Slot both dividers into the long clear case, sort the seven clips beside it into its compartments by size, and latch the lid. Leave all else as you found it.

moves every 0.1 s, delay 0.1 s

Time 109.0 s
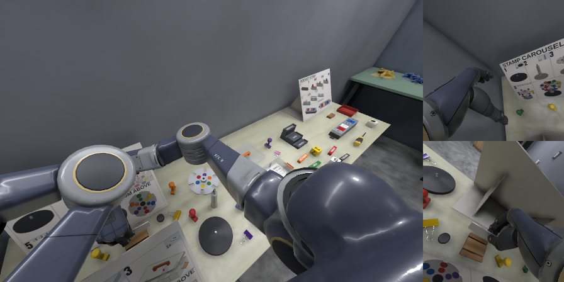C542 R438630293499600500549501413000t515539624i523552625m506552625r490541560l479540554e495569331 L379572267500600500581500442096t515512623i521394624m504394625r487393622l472396602e458552285

R529460513499514499500r500501497l500501498e540483526
R538472518499514500500e549490526
R545483521499514499500e555495523
R548491522499513499500r499501499l500501499e558499518
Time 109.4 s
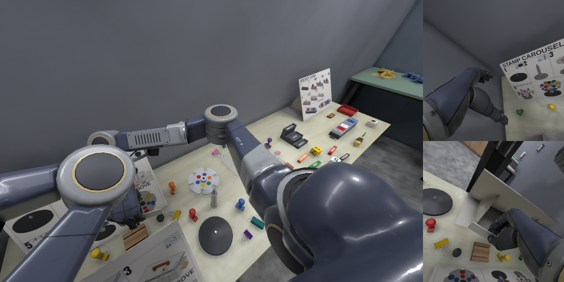C542 R453618300500600499529499404000t515539624i523552625m506552625r491541557l479541552e516564342 L379572267500600500581500442096t515512623i521394624m504394625r487393622l472396602e458551285

R548497522500512500500e561499513
R548499523500512499500e561500507
R548499523499512499500e559502501
R548500522499512499500e559500496
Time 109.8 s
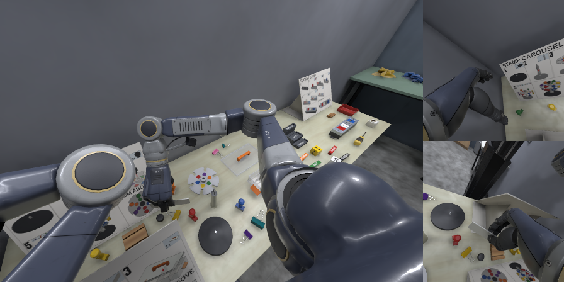C542 R474617311500600498510499401000t515539624i523552625m506552625r490542556l478542551e543564345 L379572267500600500581500442096t515512623i521394624m504394625r487393622l472396602e458552285

R548501522500512499500e558500491
R548499523500512500500t501515495m500493496r500501499e558501485
R548499523500512500500e553499481
R548500522500512499500e551499477
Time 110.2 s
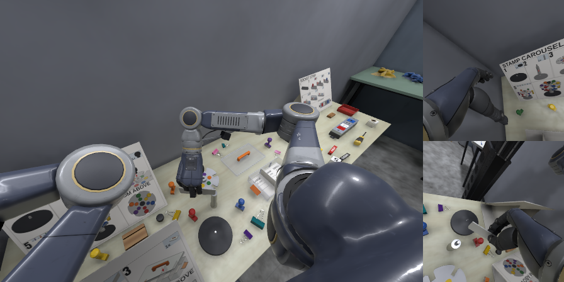C542 R495617321499600498492498400000t515539624i523552625m506552625r490543556l478542551e569564338 L379572267500600500581500442096t515512623i521394624m504394625r487393622l472396602e458551285

R548500522499512499500e545499475
R547499523499512499500e541499473
R547499523500512499500e535498473
R547499522500512499500e532499472
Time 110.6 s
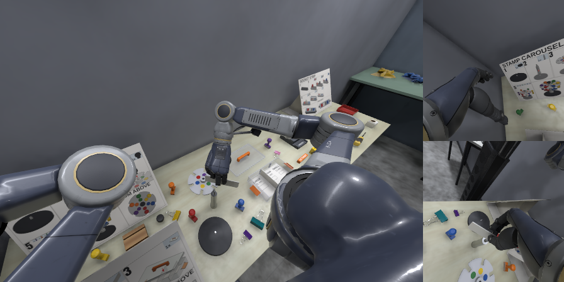C542 R516617331499600497473497404000t515539624i523552625m506552625r490543556l478542551e588564326 L379572267500600500581500442096t515512623i521394624m504394625r487393622l472396602e458552285

R547499522500512500500e527498473
R547499522500512500500e522498475
R548500522500512499500e518497478
R547500522500512499500e513494483
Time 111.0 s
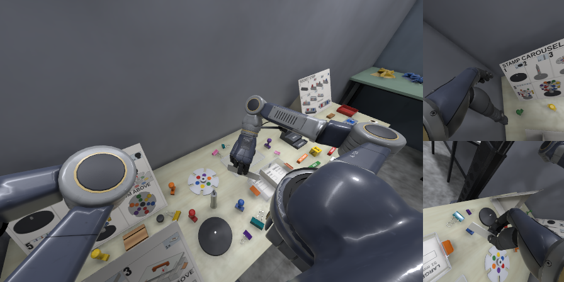C542 R537618342498600497456496410000t515539624i523552625m506552625r490543556l478542551e598563315 L379573267499600500581500442096t515512623i521394624m504394625r487393622l472396602e457552285

R547499522500512499500e509486487
R547498522500512500500e507484489
R548500522500512500500e505495492
R548501522500512499500e502500497
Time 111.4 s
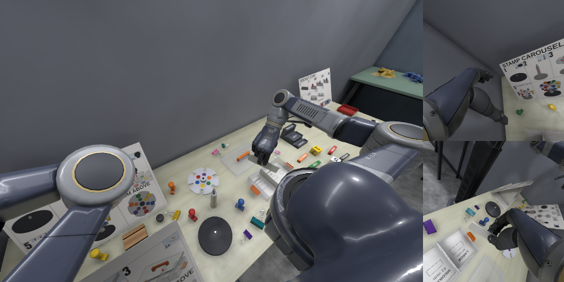C542 R558617352497600497440496420000t515539624i523552625m506552625r490543556l478542551e602558309 L379572267500600500581500442096t515512623i521394624m504394625r487393622l472396602e457551285

R547503522500513499500e500503500
R545509521500513500500e498507504
R542517520500513500500e495509507
R535529516500514499500
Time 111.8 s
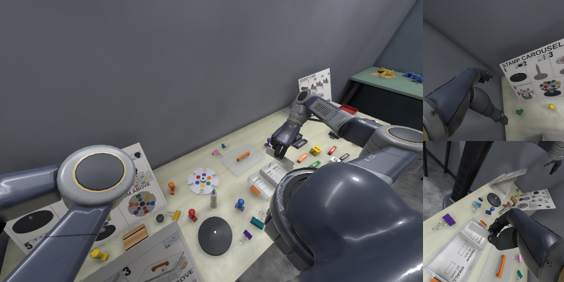C542 R578621362496600496425495434000t515539624i523552625m506552625r490543556l478542551e601561310 L379572267499600500581500442096t515512623i521394624m504394625r487393622l472396602e457551285

R526539513500513499500
R517542508500511499500
R510538504500509499500
R505529502501505499500e493514506
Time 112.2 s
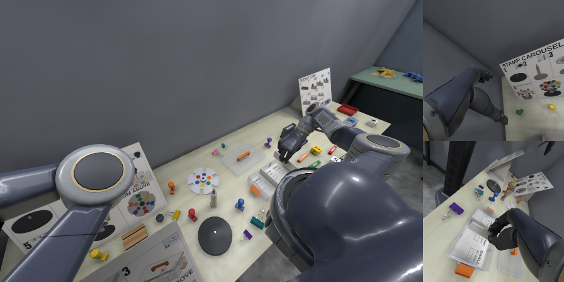C542 R587638366496600496415494448000t515539624i523552625m506552625r490543556l478542551e598571313 L379571267499600500581500442096t515512623i521394624m504394625r487393622l472396602e457551285

R501519500e495507505
R499509499
hold
hold
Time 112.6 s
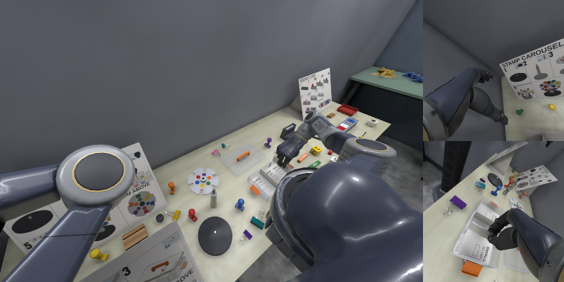C542 R588643367496600497414495449000t515539624i523552625m506552625r490543556l478542551e597573314 L379572267500600500581500442096t515512623i521394624m504394625r487393622l472396602e457551285

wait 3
R499499498
hold
R499499498
Rt501515494i499493497
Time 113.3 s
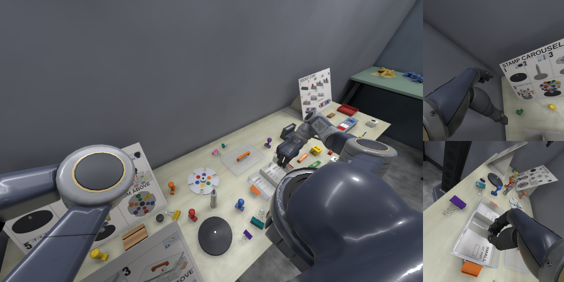C542 R588643367496600497414495449000t515539624i523552625m506552625r490543556l478542551e597573314 L379572267499600500581500442096t515512623i521394624m504394625r487393622l472396602e457551285

hold
hold
R499499499500499501500
R499500499500497502500
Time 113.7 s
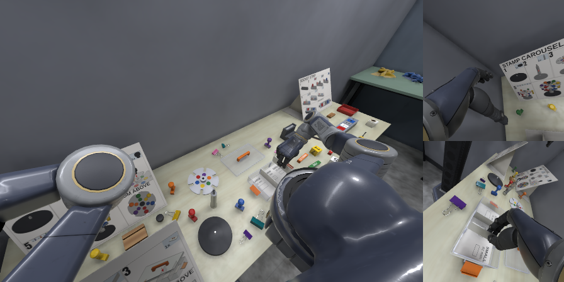C542 R588643367496600497414495449000t515539624i524552625m506552625r490543556l478542551e597573314 L379572267499600500581500442096t515512623i521394624m504394625r487393622l472396602e457551285

R499500499500496502500
R499501498
R500502498
R500504498
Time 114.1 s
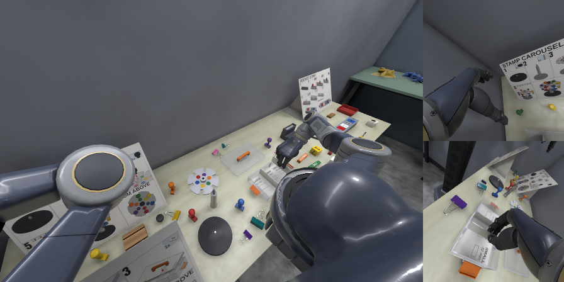C542 R587644367494600497416493446000t515539624i524552625m506552625r490543556l478542551e596574315 L379572267500600500581500442096t515512623i521394624m504394625r487393622l472396602e457551285

R499504499
R499504499
R500504499
R500505498
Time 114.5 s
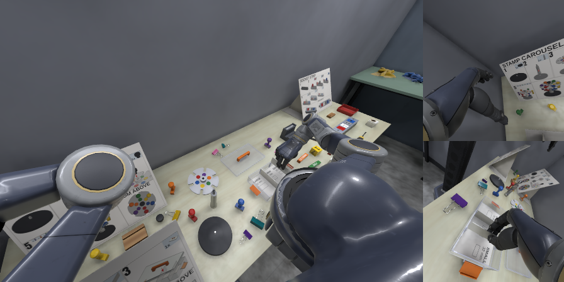C542 R587647367494600497416493446000t515539624i524552625m506552625r490543556l478542551e595575316 L379572267499600500581500442096t515512623i521394624m504394625r487393622l472396602e457551285

R500505498
R500504498
R500504499
R499505499
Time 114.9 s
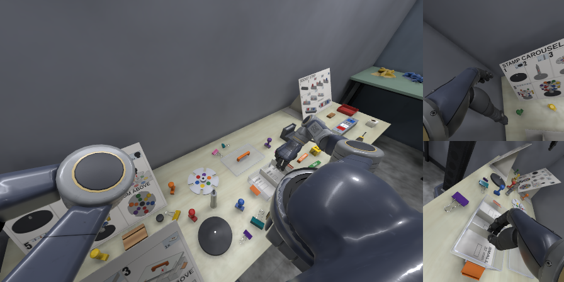C542 R587649367494600497416493446000t515540624i524552625m506552625r490543556l478542551e594577317 L379572267499600500581500442096t515512623i521394624m504394625r487393622l472396602e457551285

R499503499
hold
R500499498
hold
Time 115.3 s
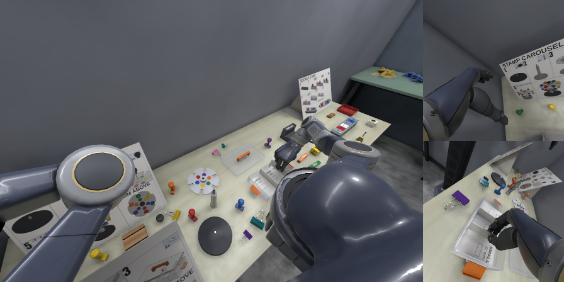C542 R587650367494600497416493446000t515540624i524552625m506552625r490543556l478542551e594577317 L379572267499600500581500442096t515512623i521394624m504394625r487393622l472396602e457551285

hold
R500506499500500499500
R500512499
R499514499
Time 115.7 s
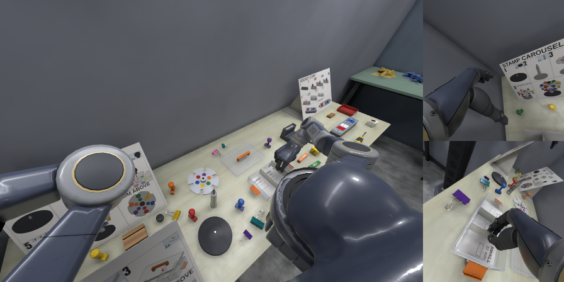C542 R587653367495600496416494446000t515540624i524552625m506552625r490543556l478542551e593579318 L379572267499600500581500442096t515512623i521394624m504394625r487393622l472396602e457551285

R500513498500499500500t501511496i498495498m499494497
R500507498t500504499i499498500m500498499
Rt500499500i500501500m500501500
R500501499500500499500t500498500i501502500m500502500
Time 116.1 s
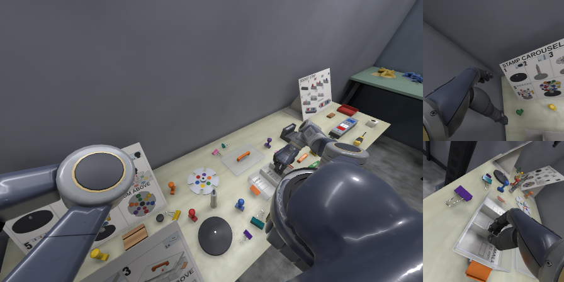C542 R588656367495600496417494445000t515539624i524552626m506553625r490543556l478542551e591581319 L379572267500600500581500442096t515512623i521394624m504394625r487393622l472396602e457551285

Rt500497500i501505500m500503500
Rt500496500i500505500m500504500
Rt500494500i500508500m500508500r500498504l500499501
Rr500499504l501498505
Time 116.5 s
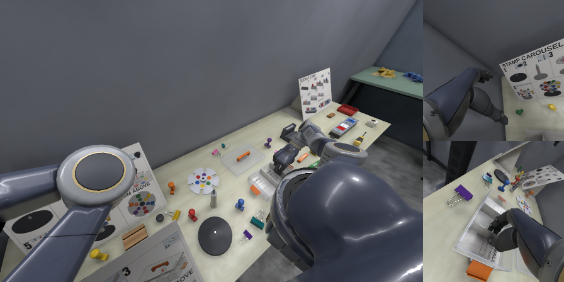C542 R588657367496600496417494445009t514534624i524558625m506558625r490542556l478541551e591581319 L379572267499600500581500442096t515512623i521394624m504394625r487393622l472396602e457551285

Ri500504500r500498507l500499504
R499497498l500499503
R499491498r500500504l500500502
R500484498r500500502e506490497
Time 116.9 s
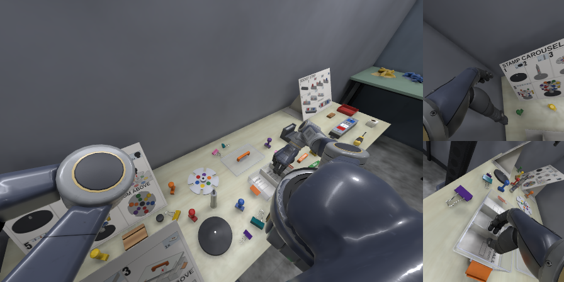C542 R587655367496600496417494445016t515531624i524562625m506562625r490540563l478540556e592580318 L379572267500600500581500442096t515512623i521394624m504394625r487393622l472396602e457551285

R500475498r500500502l501500502e508484496
R500468499r500500502
R500472499l500500502
R499481498r500500501
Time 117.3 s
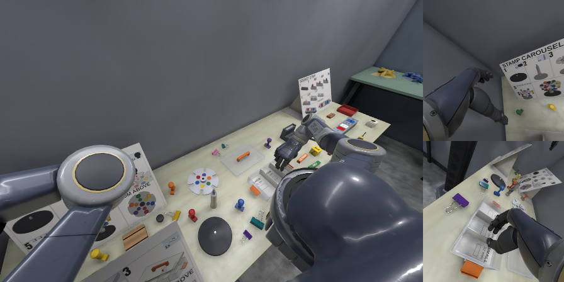C542 R588644367496600496417494445016t515531624i524562625m506562625r490541566l479540558e596574316 L379572267500600500581500442096t515512623i521394624m504394625r487393622l472396602e457552285

R499490498
Rl501499501
R500499499
hold
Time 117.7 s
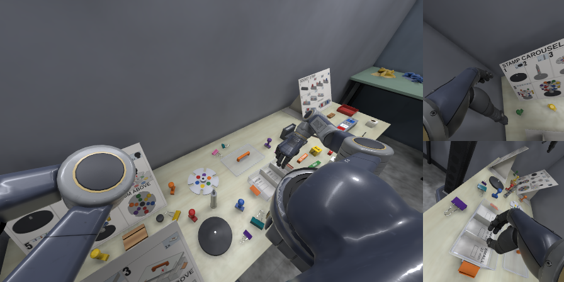C542 R588642367496600496417494445016t515531624i524562625m506562625r490540566l479539560e596573315 L379572267499600500581500442096t515512623i521394624m504394625r487393622l472396602e457552285

hold
Rt500495502i499507502m500497498
Rt500482503i498521503m499486486
Rt500469502i494534501m499482468
Rt501464498i495533497m500486458
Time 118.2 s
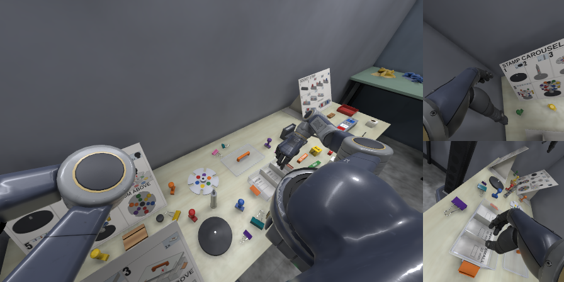C542 R588642367496600496417494445035t514515627i522583629m505548610r490540566l479539560e596573315 L379572267499600500581500442096t515512623i521394624m504394625r487393622l472396602e457552285

Rt501473496i495523495m501496469
Ri496511496m501499485
Rm501499494
Rm500500495
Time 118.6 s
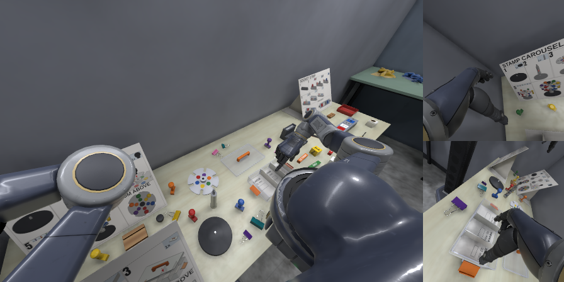C542 R588642367496600496417494445069t515489623i516601625m506543578r490540566l479539560e596573315 L379572267499600500581500442096t515512623i521394624m504394625r487393622l472396602e457552285

hold
hold
hold
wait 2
R497491498500499500500t500507501i500497500
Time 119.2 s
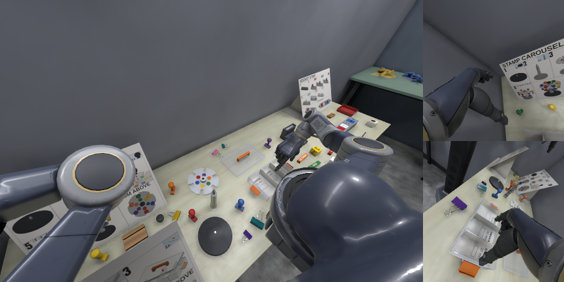C542 R588642367496600496417494445070t515488623i516601625m506544574r490540566l479539560e596573315 L379572267499600500581500442096t515512623i521394624m504394625r487393622l472396602e457552285

R494481496500498500500t500516501i500489500
R489468494500496499500e507482496
R484460492499495499500t500512500e507477494
R475459489499494499500i499492499e507477492
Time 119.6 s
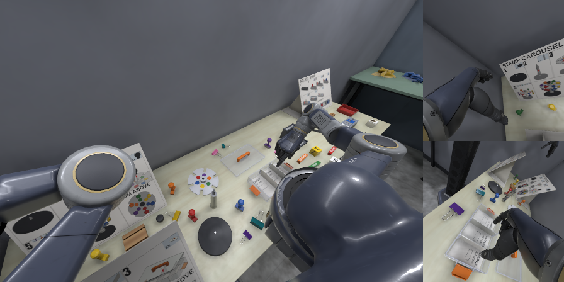C542 R583630365497600495420495440048t515504624i516590625m506544574r490540566l479539560e599566313 L379572267499600500581500442096t515512623i521394624m504394625r487393622l472396602e457552285

R467463485499493499500t499507500i499495500e506481493
R459472482499492499500t500506500i500494500e504486495
R454482480499492499500t500503500e501491498 Le501501500
R452491479499493499500t501508500i501491500m500500498r500500498l500500499e499497502
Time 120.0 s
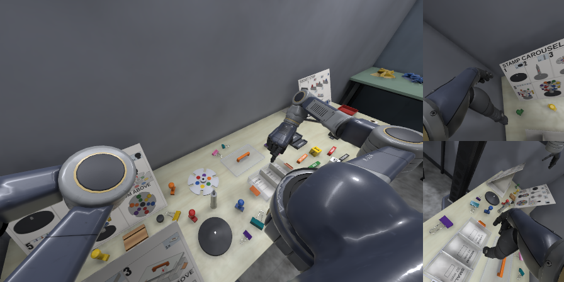C542 R566618358500600494427496432038t515511624i515584625m506544574r490540566l479539560e602559310 L379573267499600500581500442096t515512623i521394624m504394625r487393622l472396602e457552285

R451497478499494499500t500501500i500497500m500499500r500499500l500501500e497499504 Le502500500
R450499478499494499500t500508500i500492500m500500498r500500499l500500499e494500509
R450499478499494499500t499497500i499503500m500500501r500500501l500500501e492501512
R450499478499494500500e489502516
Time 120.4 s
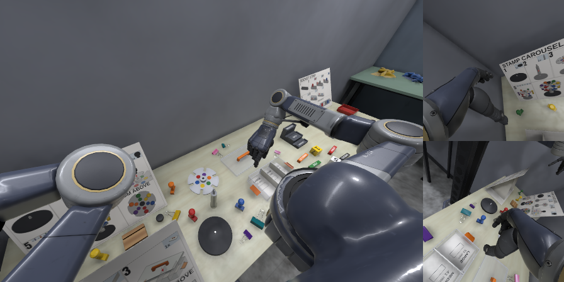C542 R545616349504600493434497425029t515516624i515577625m506544573r490540565l479539559e600557313 L379571267499600500581500442096t515512623i521394624m504394625r487393622l472396602e457551285

R450499478499494500500t500496500i500505500e485501520
R450500478500494499500e483501521
R450500479500494499500e480501523
R451499479500494499500e476502525
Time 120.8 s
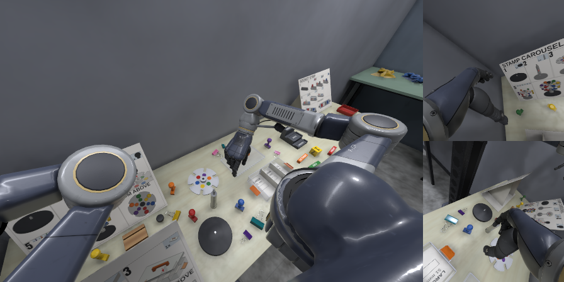C542 R523617340506600492441497419035t515512624i515582625m506544574r490540566l479539560e592558322 L379572267499600500581500442096t515512623i521394624m504394625r487393622l472396602e458551285

R451499478499494499500e471502527
R450499478499494500500e467501527
R450499478500494499500e462501527
R451499478500494499500e459502525
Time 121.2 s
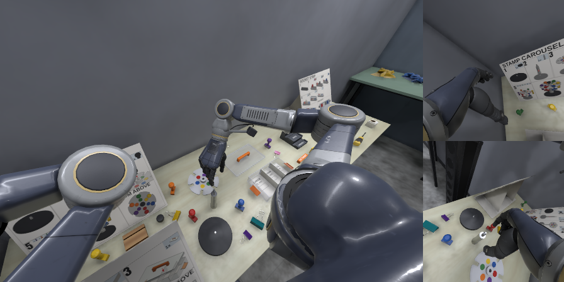C542 R501617331509599492449498414035t515512624i515582625m506544574r490540566l479539560e578558334 L379572267499600500581500442096t515512623i521394624m504394625r487393622l472396602e458551285

R451500478500494499500e456502523
R451504478500494499500e450502521
R452510479500493499500e449507518
R458521480500493499500e449513513
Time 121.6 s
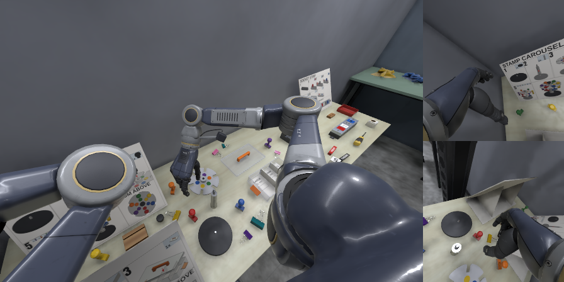C542 R480619322512599493458499409035t515512624i515582625m506544574r490540566l479539560e557560343 L379572267499600500581500442096t515512623i521394624m504394625r487393622l472396602e458551285

R464532483500493499500e453518507
R474541488500493499500e461524503 Le499502501
R483547492500493499500e467525500
R488549494501494499500e475528497
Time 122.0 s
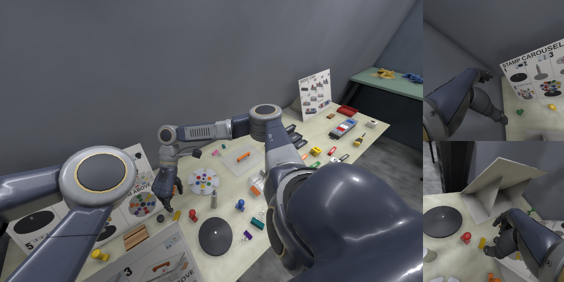C542 R469634317515599494467499406035t515512624i515582625m506544574r490540566l479539560e542566345 L379573267500600500581500442096t515512623i521394624m504394625r487393622l472396602e458551285

R490544495501495500500e479525495
R495534496e484517496
R499522498500498500500
R500509499
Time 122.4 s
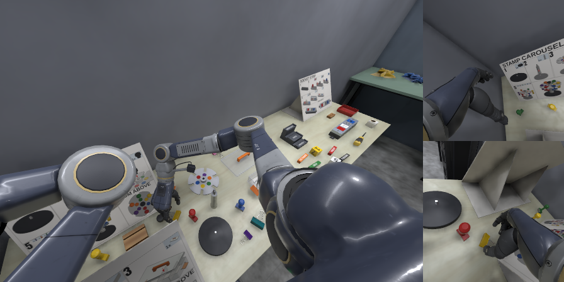C542 R465652315517598495474500404035t515512624i515582625m506544574r490540566l479539560e532577343 L379572267500600500581500442096t515512623i521394624m504394625r487393622l472396602e458552285

R501502499
hold
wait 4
R501499500
hold
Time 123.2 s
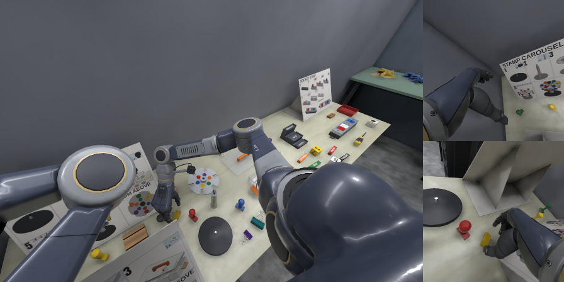C542 R465653315517598495474500403035t515512624i515582625m506544574r490540566l479539560e532577343 L379572267500600500581500442096t515512623i521394624m504394625r487393622l472396602e458552285

hold
R500500499
R500501499
R501504499
R501509499501501500500
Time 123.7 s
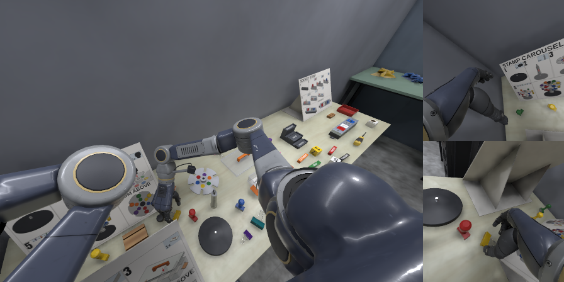C542 R465653315517598495474500404035t515512624i515582625m506544574r490540566l479539560e532577343 L379572267500600500581500442096t515512623i521394624m504394625r487393622l472396602e458552285

R502514500
R502517500
R502515499
R501511499t500505500i500496500
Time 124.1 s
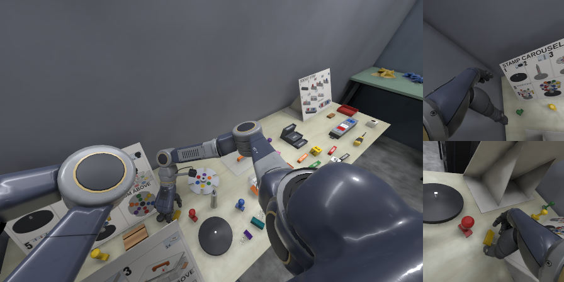C542 R466659316517598495473500404035t515512624i515582625m506544574r490540566l479539560e532582342 L379572267500600500581500442096t515512623i521394624m504394625r487393622l472396602e458552285

R501506500t500506500i500495500
R500502499i500495500
R500500499500501501500t500504500i500495500
R500501499t500504500i500495500
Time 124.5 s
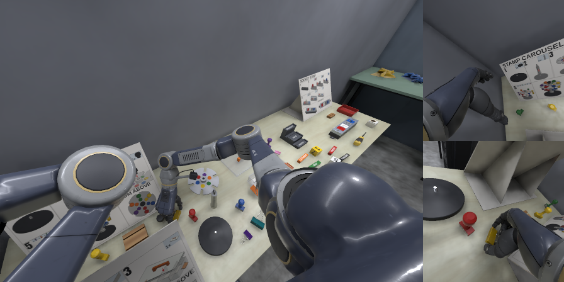C542 R466662316517599496473500404029t515516624i515577625m506544574r490540566l479539560e532583341 L379572267500600500581500442096t515512623i521394624m504394625r487393622l472396602e458552285

R501501499500500500500t500504500i500495500
Rt500505500i500495500
Ri500495500
Rt500506500i500495500
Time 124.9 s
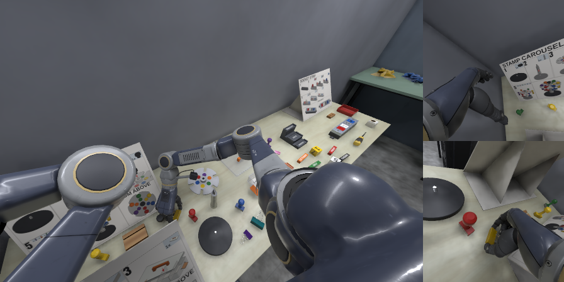C542 R466662316516599496472501404025t515518625i515572626m506544574r490540566l479539560e532583342 L379572267500600500581500442096t515512623i521394624m504394625r487393622l472396602e458552285

Rt500502500i500497500
Rt500505499i500496499r500500499l500500499e501509497
Rt501510498i501491498m500500497r500500497l500500498e505520493
Rt501514497i501489497l501500497e506527490
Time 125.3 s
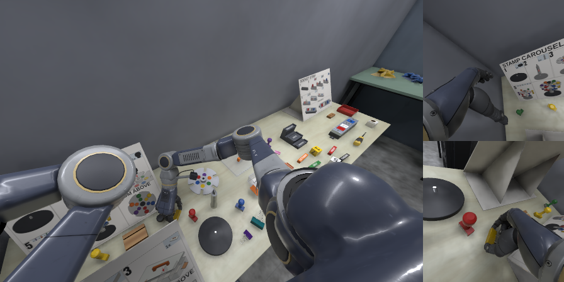C542 R466662316516599496473500404024t515518625i515570626m506544574r490540566l478539559e533587340 L379572267500600500581500442096t515512623i521394624m504394625r487393622l472396602e458552285

Rm500500497r500500497e505528488
R500501498i501489498m500500497r500500497l501501497e503528487
R500497498t500512498m500500497r500500497e502520490
R501489499m500500497r500500497l500500498e502506497
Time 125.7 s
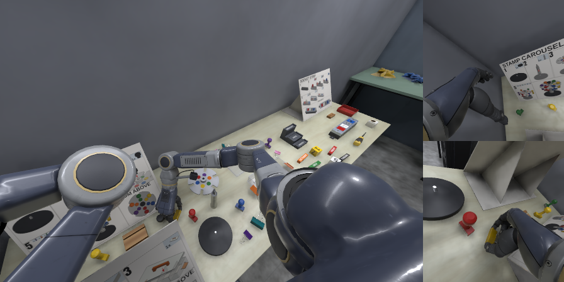C542 R466662316516599496472500404021t516520624i515569625m506544570r490540562l479540556e536597336 L379572267500600500581500442096t515512623i521394624m504394625r487393622l472396602e458552285

R501481500t500510499i501490498m500500497r500500497l500500498
R502476500t500506500i501494499m500500497l500500498
R507471502t500505500i500495499r500501498l500501498
R514465507r500502500l500501499
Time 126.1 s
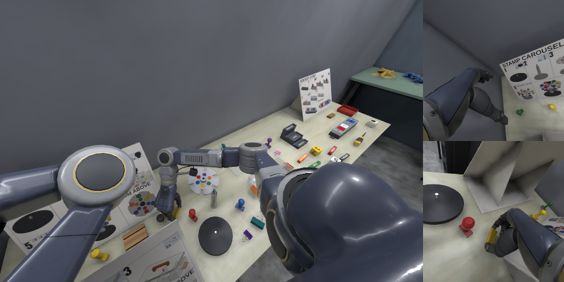C542 R467653316516599496472500404022t515520625i515570626m506544566r490540559l479540553e538594337 L379572267500600500581500442096t515512623i521394624m504394625r487393622l472396602e458552285

R519460511t500506499l500501500e518482508
R522457513i501494499m500500501e519479508
R523455513t500508499i501493499e519479506
R524455512t500509498i501492498m500501499r499501499e518480505
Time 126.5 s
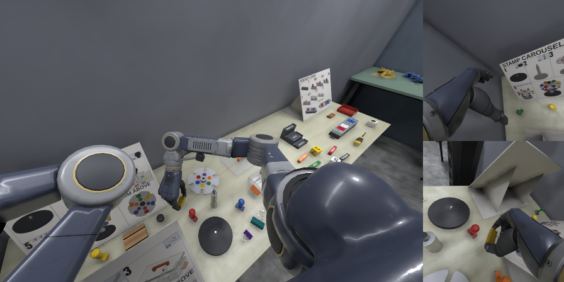C542 R475636321516599496472500404022t515519625i515570626m506544566r490542559l478541553e547586340 L379572267500600500581500442096t515512623i521394624m504394625r487393622l472396602e458552285

R525456513500501499500t500510498i501490498m500501498r499501498l500500499e519480504
R527458514500503499500t501511498i502489497l500501498e523474503
R531464515500508500500t501512498i502488497m500500498r500501498e532471499
R537474516500514500500e542481491
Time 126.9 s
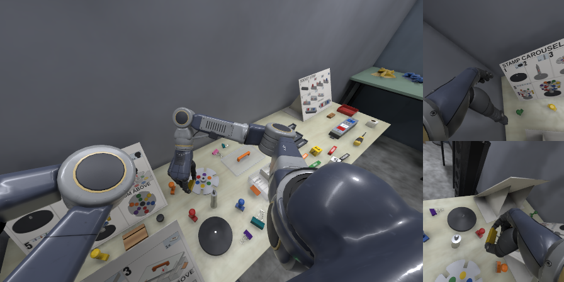C542 R487617328516599495469501405022t515520624i515569625m506545564r490543557l478542552e559576340 L379572267500600500581500442096t515512623i521394624m504394625r487393622l472396602e458552285

R540487515499519499500e547494483
R538500512499522499500t501510498i501491498e546505477
R535509511500524500500t501506499i500494499e543509473
R533513510500525500500t501508499i500493499m500500501
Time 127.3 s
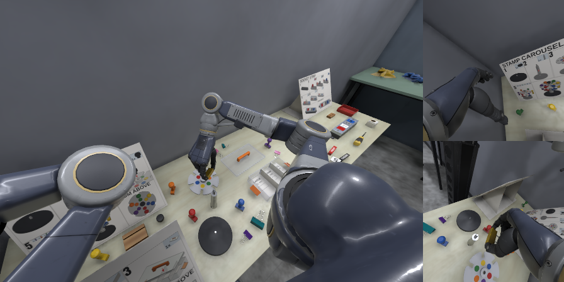C542 R503613334514599490442500419022t515520624i516569625m506545563r490543556l478542551e579576331 L379572267500600500581500442096t515512623i521394624m504394625r487393622l472396602e457552285

R533514509500524499500t500505499i500495499r500499501l501499501
R533514508500524499500t501507499i501493499m500500502
R532514508500524500500t500505499i501494499m500500502r500499502l501499502e529510464
R533515509500524500500e526508463
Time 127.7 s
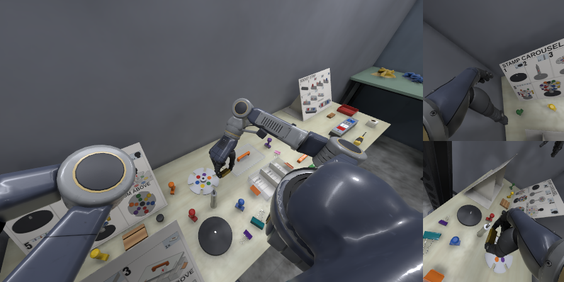C542 R518619339509598485416500446022t515520624i515570625m506545565r490542557l479541552e594581315 L379572267500600500581500442096t515512623i521394624m504394625r487393622l472396602e457552285

R533515509501524499500e522508463
R533514508501524499500m500500501r500500501l500500501e519508463
R533514508500524500500
R532514509500524500500
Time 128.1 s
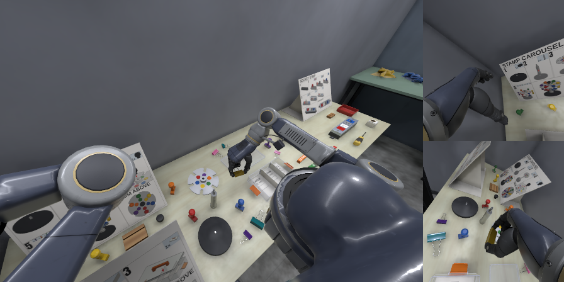C542 R532626343504599483402500480023t515519624i515570625m506544566r490542559l479541553e603585298 L379572267500600500581500442096t515512623i521394624m504394625r487393622l472396602e457552285

R529512508501522500500
R522509505501517500500
R517507504500513499500e494524483
R515506505501511499500e473555487
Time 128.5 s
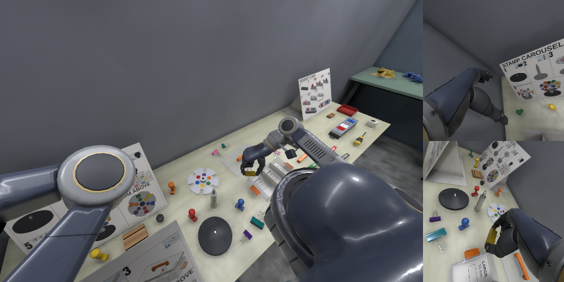C542 R543632346498599483400500510023t515519624i515570625m506544566r490542559l478541554e604592287 L379572267499600500581500442096t515512623i521394624m504394625r487393622l472396602e457552285

R520508505501514500500e458568487
R527512506500520500500t501508499i501493498e455558487
R532514507499524499500t501509499i501492498m500500499r500500499l500500499e460542489
R534514507499524499500t501510499i501491498m500500498r500501498l500501498e467529492
